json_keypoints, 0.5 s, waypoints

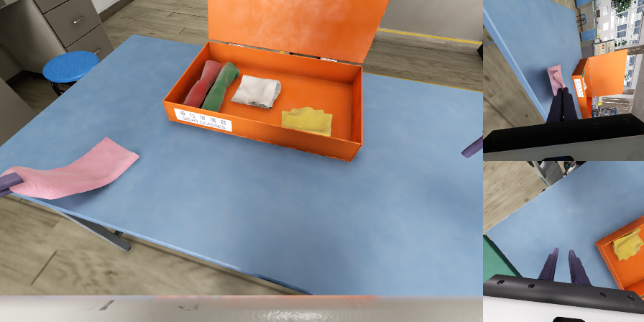R 335 -358 197, 0 0 -100, 84 55 0, 27. L 345 417 102, 75 -52 -42, 34 -24 91, 3. Base. Head 0 55. Camera 142 0 460, 57 0 -82, 0 -100 0
{"right": {"points": [334.4, -358.5, 316.5, 315.0, -371.2, 196.5, 354.1, -345.5, 196.6]}, "left": {"points": [255.8, 478.9, 151.9, 349.2, 414.1, 112.0, 341.4, 419.5, 91.2]}, "base": [0.0, 0.0, 0.000], "head": [-0.001, 0.959]}

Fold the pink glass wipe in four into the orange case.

{"right": {"points": [334.6, -358.5, 316.6, 315.2, -371.1, 196.6, 354.3, -345.3, 196.7]}, "left": {"points": [300.0, 448.1, 233.8, 382.8, 390.2, 168.1, 371.9, 397.7, 151.3]}, "base": [0.0, -0.1, 0.000]}
